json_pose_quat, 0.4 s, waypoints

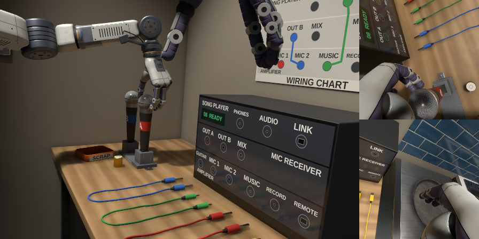R 643 -1 350, 0 0 -100, 100 0 0, 96, tips 15 -12 123, 21 106 124, 4 106 125, -13 107 122, -28 104 102. L 526 594 215, -27 38 -89, -63 62 46, 55, tips 15 -12 125, 24 -82 125, 6 -82 125, -10 -40 66, -22 -39 60. Camera 583 -385 334, 5 98 -17, 100 -4 6
{"right": {"position": [0.643, -0.001, 0.350], "rotation": [0.000, -0.707, -0.707, 0.000], "gripper": 0.096, "thumb": [0.015, -0.012, 0.123], "index": [0.021, 0.106, 0.124], "middle": [0.004, 0.106, 0.125], "ring": [-0.013, 0.107, 0.122], "little": [-0.028, 0.104, 0.102]}, "left": {"position": [0.526, 0.594, 0.215], "rotation": [0.056, 0.366, -0.899, -0.232], "gripper": 0.055, "thumb": [0.015, -0.012, 0.125], "index": [0.024, -0.082, 0.125], "middle": [0.006, -0.082, 0.125], "ring": [-0.010, -0.040, 0.066], "little": [-0.022, -0.039, 0.060]}}

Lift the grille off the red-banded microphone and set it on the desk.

{"left": {"position": [0.524, 0.595, 0.215], "rotation": [-0.054, -0.072, -0.968, -0.234], "thumb": [0.015, -0.012, 0.124], "little": [-0.021, -0.039, 0.060]}}
